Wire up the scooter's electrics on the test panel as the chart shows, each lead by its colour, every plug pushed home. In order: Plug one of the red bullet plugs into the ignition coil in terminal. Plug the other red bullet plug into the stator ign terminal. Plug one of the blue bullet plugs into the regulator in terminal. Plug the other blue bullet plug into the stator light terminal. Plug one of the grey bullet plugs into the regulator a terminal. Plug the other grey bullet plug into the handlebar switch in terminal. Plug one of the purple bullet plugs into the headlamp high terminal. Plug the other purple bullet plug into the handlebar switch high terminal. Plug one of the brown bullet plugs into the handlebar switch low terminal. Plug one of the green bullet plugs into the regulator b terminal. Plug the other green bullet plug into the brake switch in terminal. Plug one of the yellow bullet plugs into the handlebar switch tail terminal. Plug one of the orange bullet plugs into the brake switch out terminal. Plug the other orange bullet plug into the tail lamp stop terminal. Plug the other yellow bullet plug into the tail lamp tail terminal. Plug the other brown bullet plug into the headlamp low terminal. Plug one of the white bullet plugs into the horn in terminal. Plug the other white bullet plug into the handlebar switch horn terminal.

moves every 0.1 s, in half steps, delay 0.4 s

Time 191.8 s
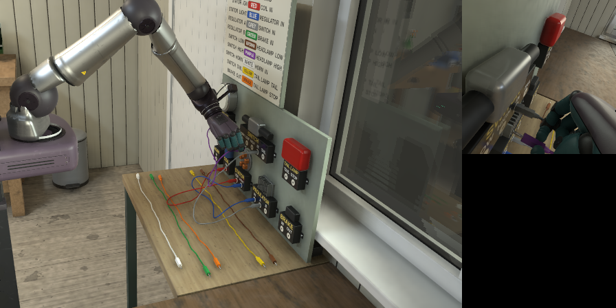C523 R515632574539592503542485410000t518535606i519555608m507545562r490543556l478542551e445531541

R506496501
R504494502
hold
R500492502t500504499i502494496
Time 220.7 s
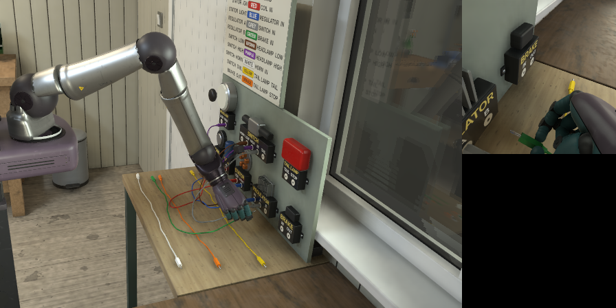C523 R524673543538590523545504411000t518535606i520555608m506545563r490543556l478542551e457552525

hold
R502500502
R510500503500502502500
R517500506
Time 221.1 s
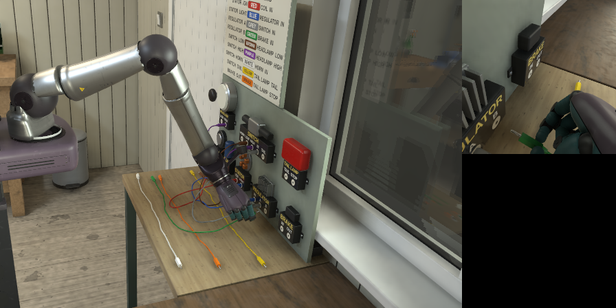C523 R525673544538590523545504411000t518535607i519555608m506545563r490543556l478542551e457552525

R519500506
R517500506
R515498504
R513498505
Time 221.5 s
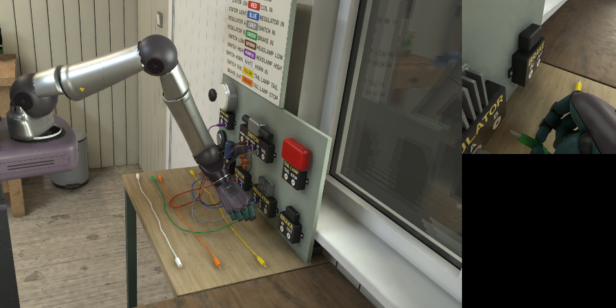C523 R526673544538590523545504411000t518535607i519555608m506545563r490543556l478542551e457552525

R511498505
R506498503
R504494502
R502492502
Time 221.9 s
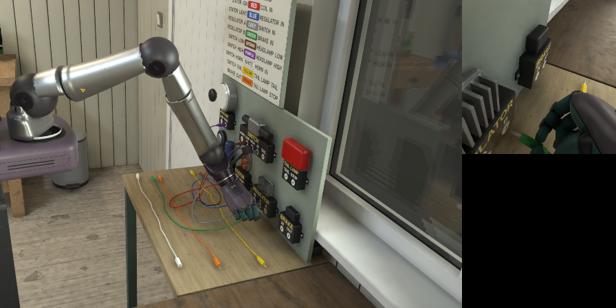C523 R529674545537590523544504411000t518535607i519555609m506545563r490543556l478542551e458554526

R502490502
R500490502t501507497
R500488500t501508496i501492495
Rt501509496
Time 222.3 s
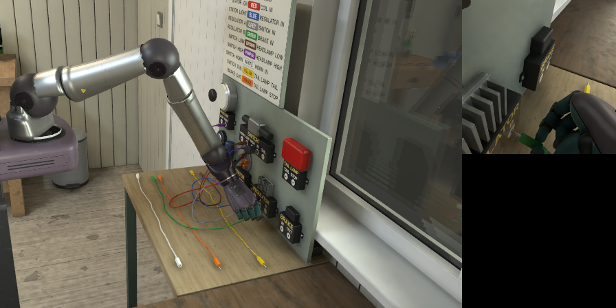C523 R530674546537590523544504411000t518535607i519555609m506545563r490543556l478542551e458554527

Rt501510495i502490494
R498494500t502511494i503489493
Rt502512493i503488492
hold
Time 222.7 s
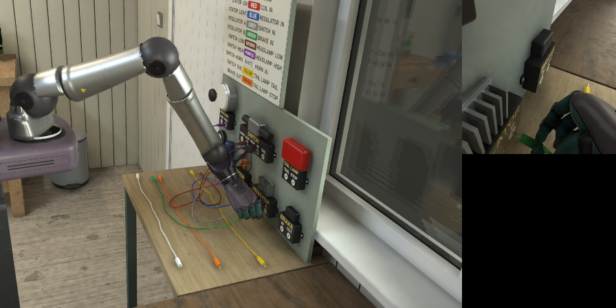C523 R531672546537590523544504410000t517535607i519555609m506545563r490543556l478542551e458553527

hold
R500496502t502514492i503486490
R500494504t503521487i505480485
R505494506t503522486i505479484
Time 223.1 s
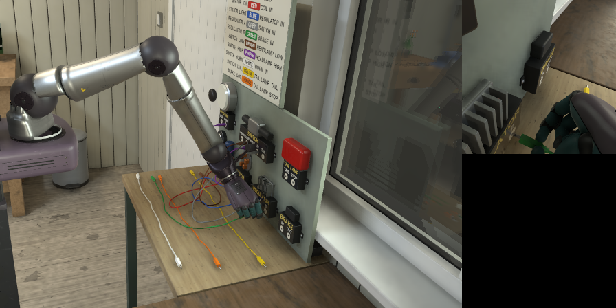C523 R531672546537590523544504410000t517535607i518555609m506545563r490543556l478542551e458553526

R507494507502500498500
R509494507i505479483
R509494509
R511494509
R511494511
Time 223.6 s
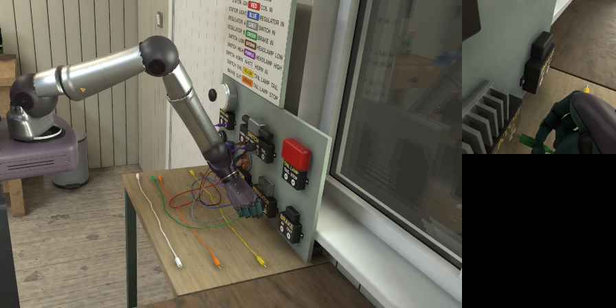C523 R531672546537590523544504410000t517536607i518556610m506545563r490543556l478542551e458553527

R515494512
R516494514
R518494514
R518494516
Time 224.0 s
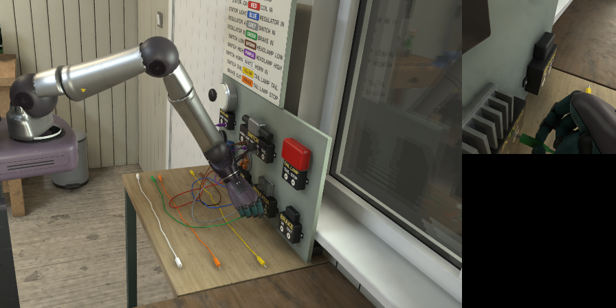C523 R532672546537590523544505410000t517536607i518556610m506545563r490543556l478542551e458553527

hold
hold
hold
R507494509
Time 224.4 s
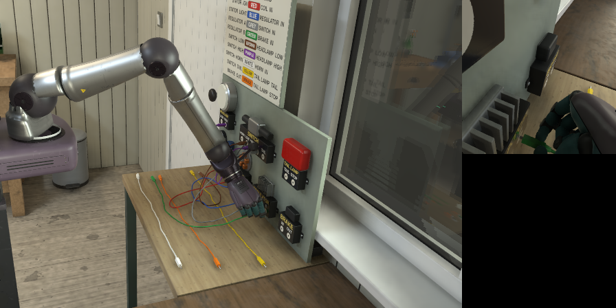C523 R533672547537590523543505410000t514537606i518556610m506545563r490543556l478542551e458554527

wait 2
R500498504500500500500t506516490i505481486
R496500498t504511494i503486491
R494500499t501504498i501495497
R494500499t500499500i500501500
Rt500497500i500503500
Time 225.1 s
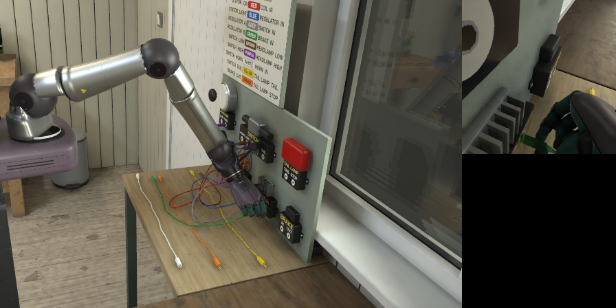C523 R534671547537590523543505410000t514537606i518556610m506545563r490543556l478542551e458555528

Rt499495500i499505500
Rt501491500i499508498m500499505r500498503l501498502
Rt503491501i500505498m500500506r500498506l500499503
Rt504492502m500500506r500498506l501498506
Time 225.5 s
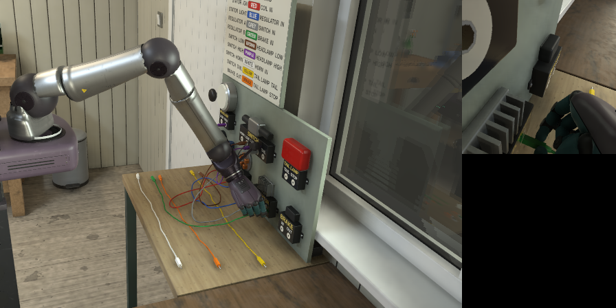C523 R534671547537590523543505410000t514536606i518557610m506545563r490543556l478542551e458554528

Rt504494502i500499500m500500506r500500502
R498502502t504496501i500499500m500499505r500500502l500500502
R496500502r500500502l500500502
R492494499
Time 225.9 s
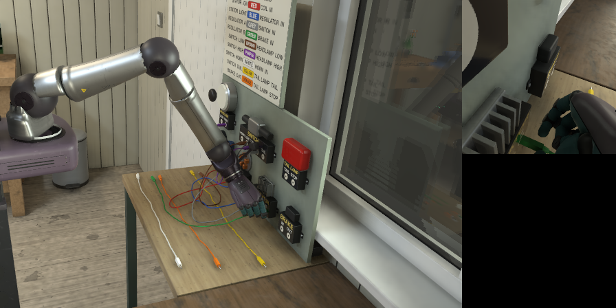C523 R533671547537590523544505410009t515530605i518564608m506544567r490541559l478540553e458554527

R488486497t500492500i499507499m500500501r500500502
R473476491t499491500r500500502l500500501
R456468487t498497500
R430466487500496500500t498504500i500501500e474450481
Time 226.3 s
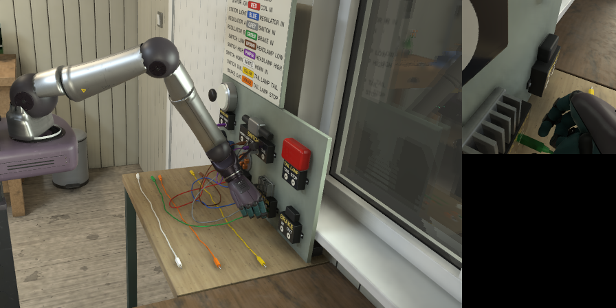C523 R533671547537590523544505410013t519526606i518563608m506544573r490541563l478539558e458554527

R408468490500490498500e469444477
R387472498498482498500e465442478
R372478506498478498500e466446481
R365482512498476498500e468454485
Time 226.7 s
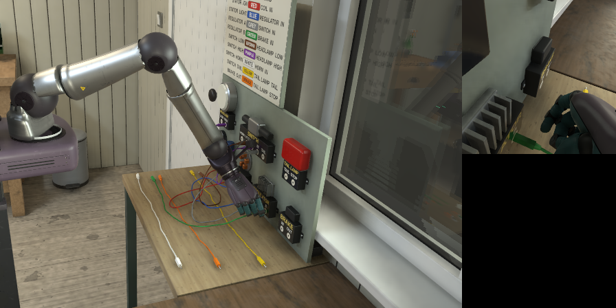C523 R530668546537590523544505410023t519518606i517570607m506544574r490541565l478539559e456550527

R363484519498476498500e474464487
R364484528498474498500
R368486542498474498500
R375490557500474498500
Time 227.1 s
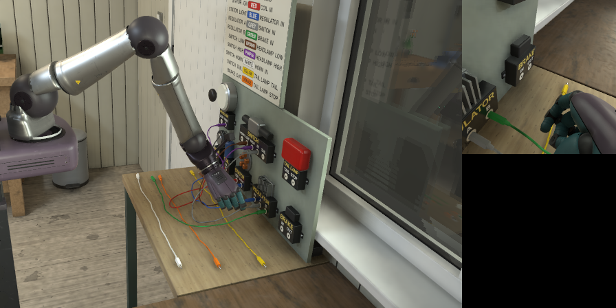C523 R513664545536590525551503414018t517523606i517570607m506544574r490541566l478539559e451540523

R383494571500474498500
R392496584498476498500
R399496595498474498500e519522564
R404498601498476496500
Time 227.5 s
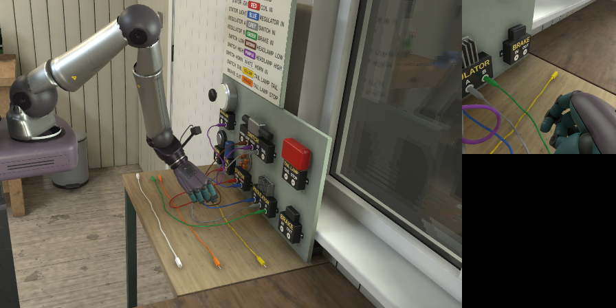C523 R491661549534590528562501422018t517523606i517570607m506544574r490541566l478539559e447535522

R408498604498474496500
R409500606498474498500
R411500606498474498500
R413504608500476498500e507542602
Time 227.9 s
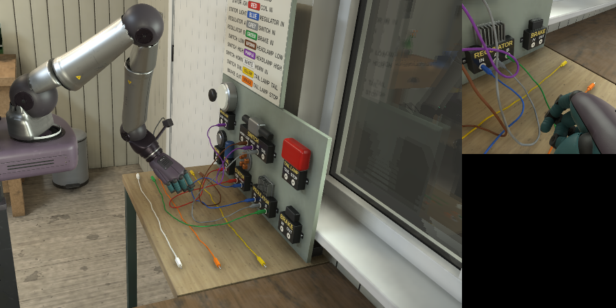C523 R472660562530590532573500432018t517523606i517570607m506544574r490541566l478539559e449536530

R417510609500476498500e503548604
R425524611498476498500e499560607
R433536610498474498500e493564607
R447546604498476498500e490568600
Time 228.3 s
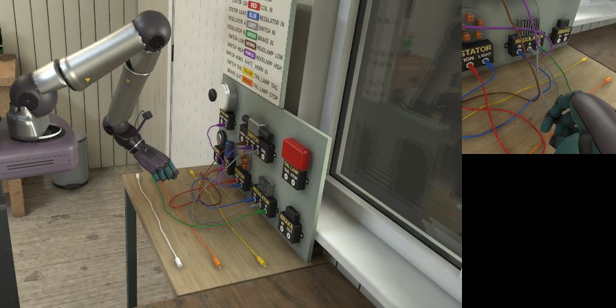C523 R457660580527590535582498443018t517523606i517570607m506544574r490541566l478539559e451541545

R460552593500480498500e491566585
R477552571500486498500
R489550549
R499534526
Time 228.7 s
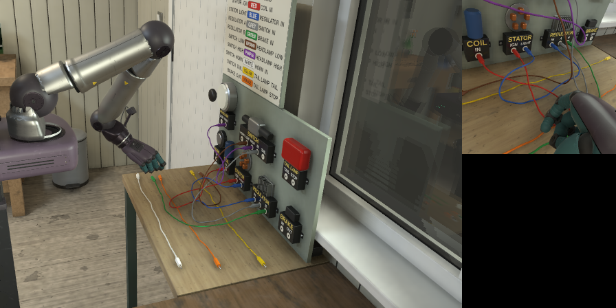C523 R444663598523590537589496455018t517523606i517570607m506544574r490541566l478539559e451550563

hold
hold
hold
hold
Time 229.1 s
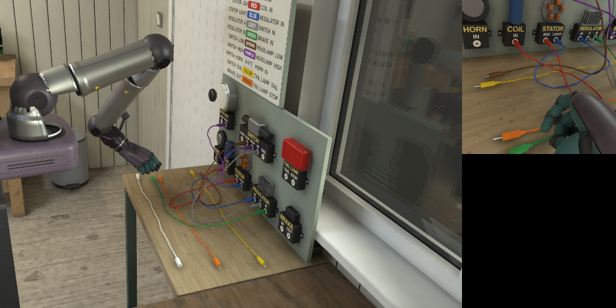C523 R438672612520590539593495464018t517523606i517570607m506544574r490541566l478539559e449560575

hold
hold
R500498496
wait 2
R510508499
R518518502
R523528506
R521532506
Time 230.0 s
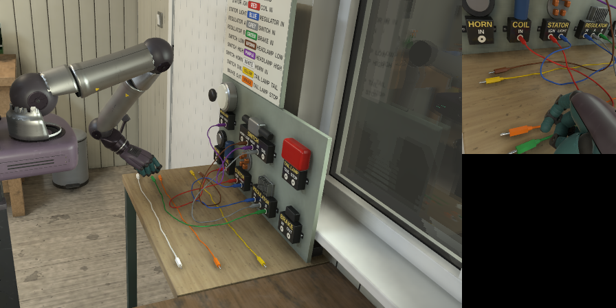C523 R439674613520590539593495464018t517523606i517570607m506544574r490541566l478539559e449562576

R515532504
R510530501
R506524499
R504520498
